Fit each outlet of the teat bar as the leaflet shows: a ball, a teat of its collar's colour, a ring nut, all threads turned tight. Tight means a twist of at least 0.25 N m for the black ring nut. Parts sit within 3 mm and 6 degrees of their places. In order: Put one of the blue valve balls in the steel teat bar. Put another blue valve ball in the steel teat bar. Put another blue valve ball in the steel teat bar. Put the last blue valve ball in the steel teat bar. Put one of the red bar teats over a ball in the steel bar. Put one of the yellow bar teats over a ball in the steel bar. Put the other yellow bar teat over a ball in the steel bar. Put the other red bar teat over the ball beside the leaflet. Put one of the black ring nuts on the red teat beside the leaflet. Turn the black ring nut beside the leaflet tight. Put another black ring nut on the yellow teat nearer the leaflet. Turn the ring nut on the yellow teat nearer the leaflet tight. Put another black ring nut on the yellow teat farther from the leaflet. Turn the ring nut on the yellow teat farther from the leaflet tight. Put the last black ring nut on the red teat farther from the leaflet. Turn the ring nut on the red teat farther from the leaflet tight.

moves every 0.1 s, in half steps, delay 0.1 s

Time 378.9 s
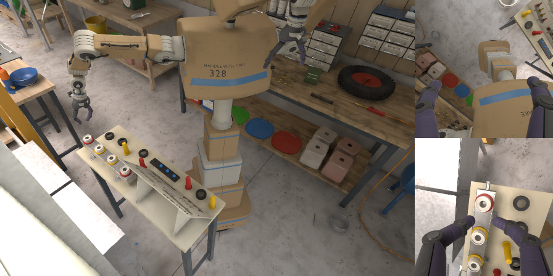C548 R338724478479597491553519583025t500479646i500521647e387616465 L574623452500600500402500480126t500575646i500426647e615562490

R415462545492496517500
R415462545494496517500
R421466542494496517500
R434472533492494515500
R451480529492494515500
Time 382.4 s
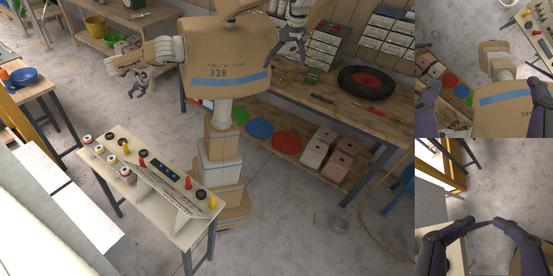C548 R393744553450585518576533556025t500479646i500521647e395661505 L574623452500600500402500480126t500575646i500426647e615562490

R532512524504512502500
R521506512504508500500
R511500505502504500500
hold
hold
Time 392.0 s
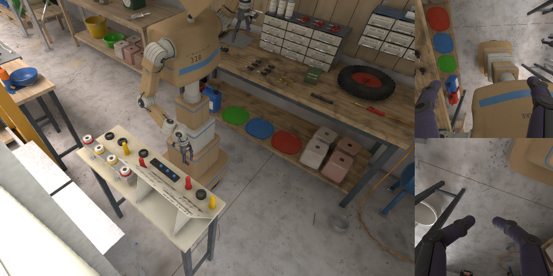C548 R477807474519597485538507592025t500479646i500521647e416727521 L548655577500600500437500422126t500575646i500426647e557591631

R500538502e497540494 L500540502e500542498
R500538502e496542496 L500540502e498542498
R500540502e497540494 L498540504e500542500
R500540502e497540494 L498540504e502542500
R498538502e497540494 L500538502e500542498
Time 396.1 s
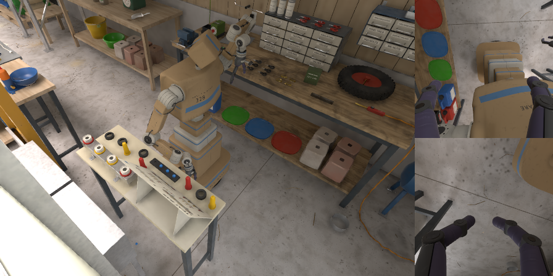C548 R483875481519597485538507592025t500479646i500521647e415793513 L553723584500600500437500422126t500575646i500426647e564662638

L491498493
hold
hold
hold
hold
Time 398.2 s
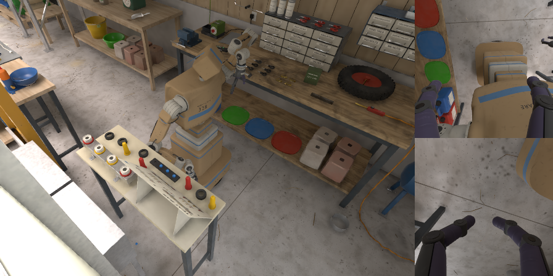C548 R483899483519597485538507592025t500479646i500521647e416810508 L555747585499600501437500422126t500575646i500426647e570684639

R500540502e501540492 L504546498502500502500e511546489
R500540502e503540492 L506550497502500504500e513548487
R500536500500500500500e501538492 L504546496504500504500e511546487
R498540500e503540492 L506550497504500504500e516548484
R498540502e503540494 L506548497e514548485
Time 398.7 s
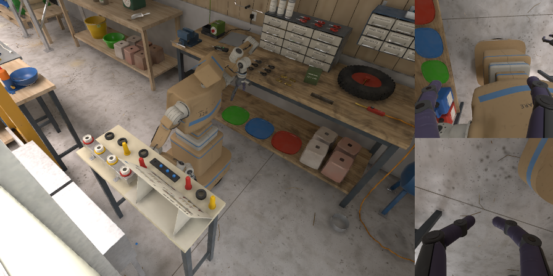C548 R483910483519597485538507592025t500479646i500521647e416821506 L556760584496600503437500422126t500575646i500426647e573696636

R500542502e503540494 L508550497502500504500e516550486
R500540502e503540492 L506550497504500504500e514548485
R500538502e501538492 L507548495504500504500e512546485
R498538502e503538492 L507548495504500504500e516548484
R498538500e503538492 L506550497e518550484
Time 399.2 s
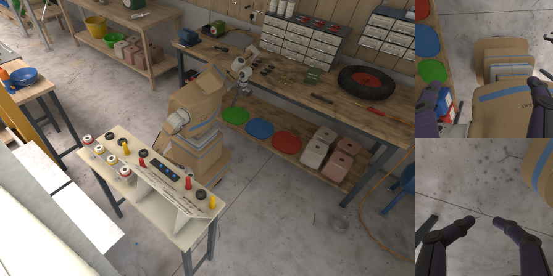C548 R483922483519597485538507592025t500479646i500521647e416831504 L558774582493600506437500422126t500575646i500426647e577709633

R500538500500500500500e503540492 L506552497504500504500e518550484
R500540502e503540492 L508552497504500504500e518550484
R500538502e503538492 L509548495504500504500e516548486
R500536500e503538494 L506548497504500504500e516548486
R500538500e503538494 L506548497504500504500e518550484
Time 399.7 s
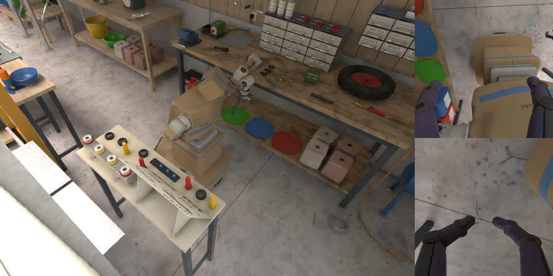C548 R483934483518597486538506592025t500479646i500521647e416843502 L561789581488599510437500422126t500575646i500426647e583725628

R500538500e503538492 L507548495504500504500e518550484
R500538502e503538492 L507550495504500504500e518550484
R500538502e503538492 L507554495504500504500e520552484
R502536500e503536492 L508550497504500504500e518550484
R500536500e503536492 L508548497504500504500e518550484
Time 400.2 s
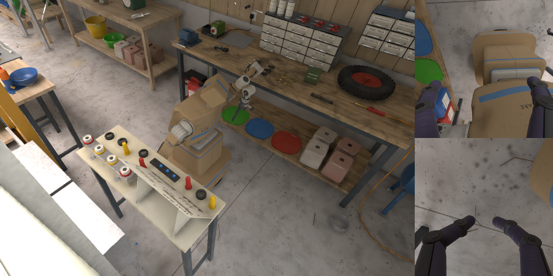C548 R483944483518597486538506592025t500479646i500521647e416851500 L562802579484598513437500422126t500575646i500426647e586736625

R500536500e501536492 L507548495504500504500e518550484
R500534500e501536490 L507548495504500504500e518550484
R502530498e501534488 L506544497504500504500e514548485
R502522498e499530488 L504532498504500504500e507540489
R502516498498500500500e499520490 L502522500e505528490
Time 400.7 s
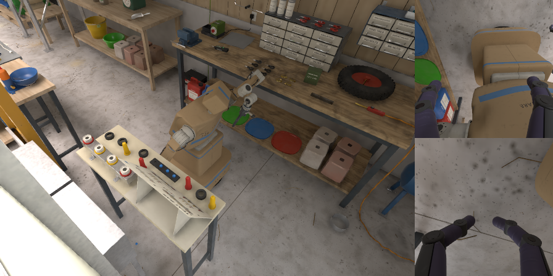C548 R483954483518597486538506592025t500479646i500521647e416860497 L564815578480597516437500422126t500575646i500426647e591749621

Re501510492 L502512500e505516494
R500500500 L500504502
R500500502500500498500
hold
R500498502500500500500
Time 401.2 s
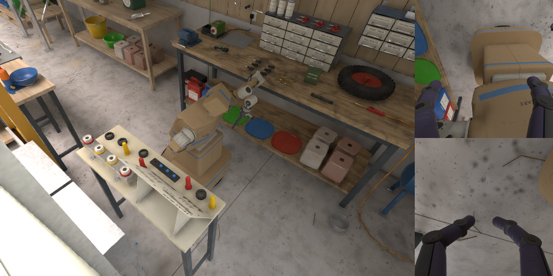C548 R484956483519597485538507592025t500479646i500521647e416863496 L565817577479596517437500422126t500575646i500426647e591752620

hold
R496500500500498502500
R490502497499490506500
R481504494499482510500
R467506490496478514500
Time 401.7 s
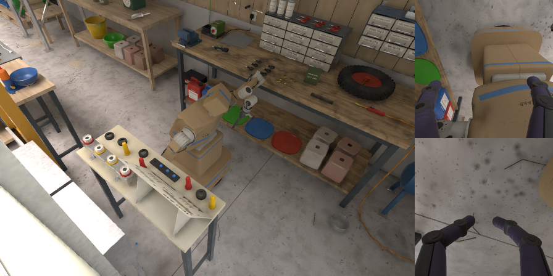C548 R482956482516598486531509595025t500479646i500521647e416862494 L565817577479596517437500422126t500575646i500426647e591753620

R453510487496474516500
R440516481498474518500
R432518478498474518500
R430518478498474516500
R428518478498474516500
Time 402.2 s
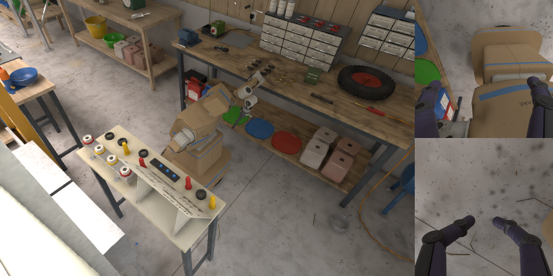C548 R466961477505599486506514599025t500479646i500521647e414857488 L565817577479596517437500422126t500575646i500426647e591753620

R430518478496474516500
R430518478496474516500
R428518478498474518500
R428518478498474518500
R428518476496474516500
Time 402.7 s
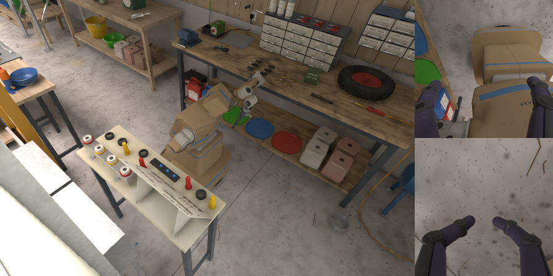C548 R446967470494598484480515597025t500479646i500521647e413853485 L565817577479596517437500422126t500575646i500426647e592753620

R430518478496474516500
R430518478496474516500
R432518478496474516500
R428518478496474516500
R430518480498474516500
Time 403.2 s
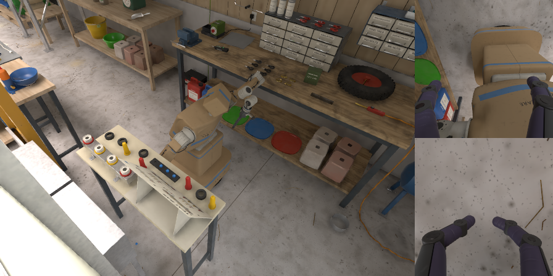C548 R427972464485596478455513588025t500479646i500521647e413852484 L565817577479596517437500422126t500575646i500426647e592753620

R436516481498474518500
R442514482496474518500
R449512484496474516500
R455510489496474516500
R467508490496474516500
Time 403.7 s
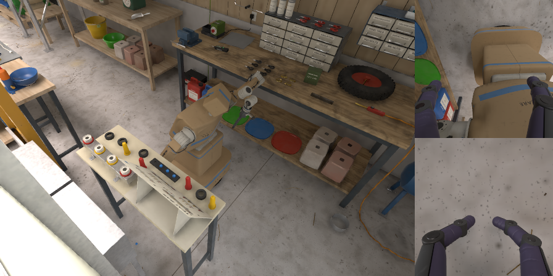C548 R412977459476593471433506574025t500479646i500521647e415856486 L565817577479596517437500422126t500575646i500426647e592753620

R475504493496476516500
R484502496499482512500
R492500497499488508500
hold
hold
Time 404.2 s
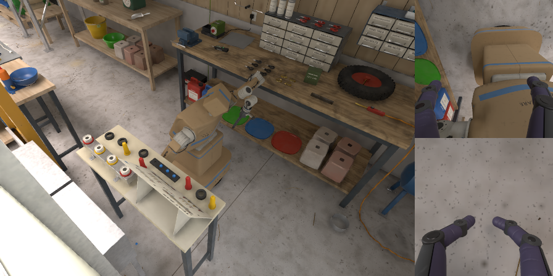C548 R408978458472590467423500563025t500479646i500521647e417858487 L565817577479596517437500422126t500575646i500426647e592753620

hold
hold
B500498500
B500488500
B500473500
B500459500
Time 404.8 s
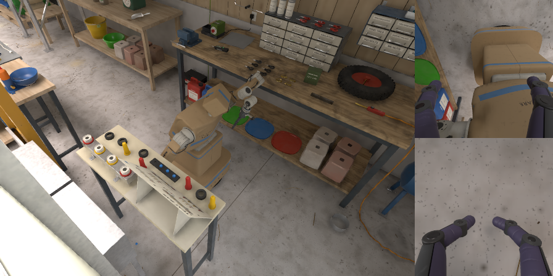C548 R405978454472590466423500563025t500479646i500521647e413858483 L562817574479596517437500422126t500575646i500426647e588753616

B500449500
L498498500 B500443500
B500444500
B500450500
B500460500
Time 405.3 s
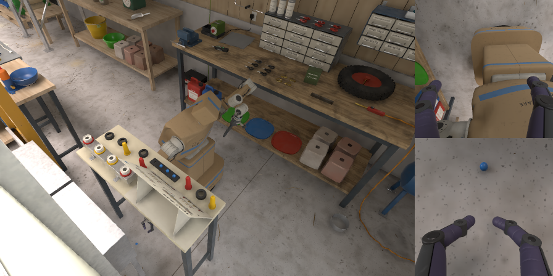C548 R387978432473590467423500563025t500479646i500521647e396858461 L543817551480596517437500422126t500575646i500426647e570753594

B500475500
B500489500
hold
hold
hold
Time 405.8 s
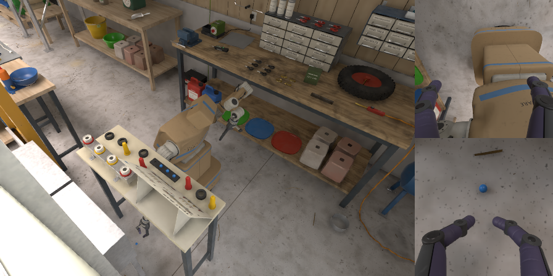C548 R383978426472590466423500563025t500479646i500521647e391858456 L540817546479596517437500422126t500575646i500426647e566753589

hold
B500495500
B500482500
B500469500
B500464500
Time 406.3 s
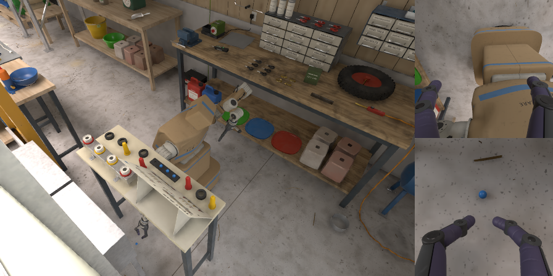C548 R379978423472590466423500563025t500479646i500521647e390858453 L536817543479596517437500422126t500575646i500426647e564753586

B500471500
B500485500
hold
hold
hold
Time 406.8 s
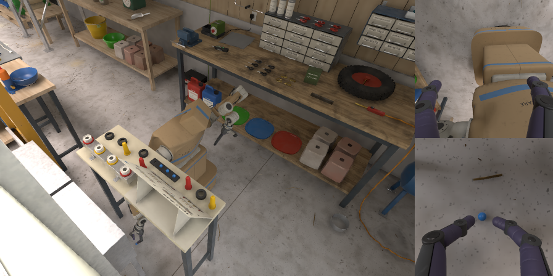C548 R373978415472590466423500563025t500479646i500521647e382858444 L530817535479596517437500422126t500575646i500426647e557753578

hold
hold
hold
R498508496
R497518492
